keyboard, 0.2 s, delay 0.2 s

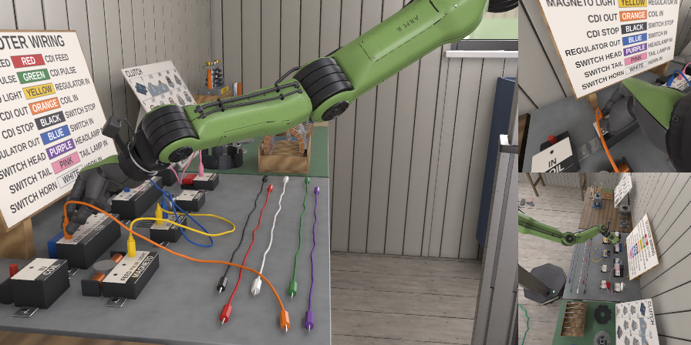R -298 290 712, -49 80 -36, -60 -1 80, 0, tips 14 36 124, 17 56 125, 6 45 63, -10 43 56. Base. Camera 358, 0 28 96, 100 0 0

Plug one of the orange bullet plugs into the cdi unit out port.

> z5 thumb 0 -4 0 index 0 3 0
